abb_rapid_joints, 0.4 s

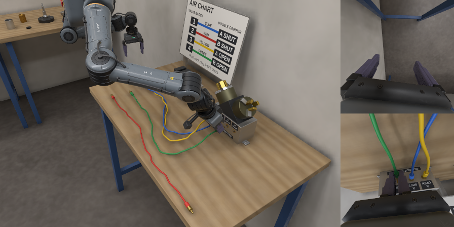R joints -33 59 35 80 -58 -3 45, 362 -664 61, 52 10 -85, -17 99 1, 13. L joints -27 7 -13 133 0 -105 105, 258 191 42, 0 0 -100, -100 -1 0, 94. Torso joints 507. Base. Camera -115 -1340 747, 30 74 -61, 93 -38 -1
T_ROB_R: MoveAbsJ [-33.2,58.6,34.6,79.9,-58.2,-2.7,44.8], vmax, fine, tool0;
T_ROB_R: g_MoveTo 12.6;
T_ROB_L: MoveAbsJ [-27.4,6.6,-12.7,133.4,0.0,-105.1,105.0], vmax, fine, tool0;
T_ROB_L: g_MoveTo 94.0;
Set_torso [506.5];
Set_base [0.0,0.0,0.0];

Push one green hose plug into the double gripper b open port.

T_ROB_R: MoveAbsJ [-32.8,58.8,34.2,79.7,-58.2,-2.7,44.9], vmax, fine, tool0;
T_ROB_R: g_MoveTo 0.0;
Set_base [-0.1,0.0,0.0];
